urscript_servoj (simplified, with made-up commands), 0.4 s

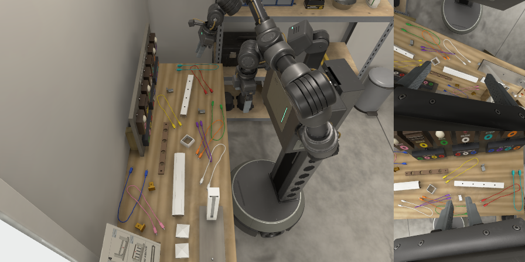R joints 159 53 -124 133 -76 24 -14, 420 -352 1200, 36 0 -93, -2 -100 0, 26. L joints 154 11 -97 113 -62 59 -155, 315 38 1280, 0 0 -100, 0 100 0, 110. Torso joints 737. Base. Camera 605 750 2101, -9 -58 -81, -99 16 0
right: servoj([2.7721, 0.9206, -2.1614, 2.3265, -1.3271, 0.4167, -0.2422])
right: rq_move(196)
left: servoj([2.6857, 0.1848, -1.6884, 1.9769, -1.0749, 1.0258, -2.7080])
left: rq_move(0)
set_torso([0.737])
set_base([0.000, 0.000, 0.0000])

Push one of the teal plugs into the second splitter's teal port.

right: servoj([2.7363, 1.2048, -2.2799, 2.3177, -1.4047, 0.1607, -0.5087])
left: servoj([2.6865, 0.1845, -1.6880, 1.9770, -1.0752, 1.0266, -2.7076])
set_base([0.000, 0.000, -0.0005])
